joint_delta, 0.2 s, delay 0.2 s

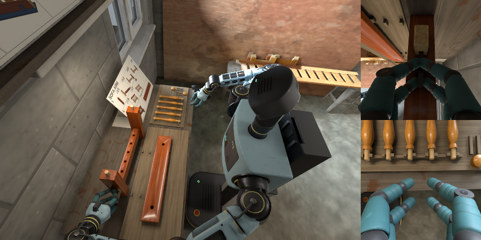R joints 84 139 -109 142 -109 46 -83, 270 -439 881, 45 0 -89, 0 -100 0, 19, tips 18 -18 131, 19 18 131, -19 17 131, -19 -17 131. L joints 69 40 -62 49 -59 87 3, 588 220 952, -2 -79 -61, 100 -1 -1, 0, tips 19 3 130, 19 -7 130, -19 -9 130, -19 9 130. Torso joints 680. Base. Camera 313 374 1742, 3 -60 -80, -99 -12 5

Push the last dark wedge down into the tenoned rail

Rt500500500i500500500m500500500r500499500 L521509474541454485539500t500481489i500529481m500528482r500472482
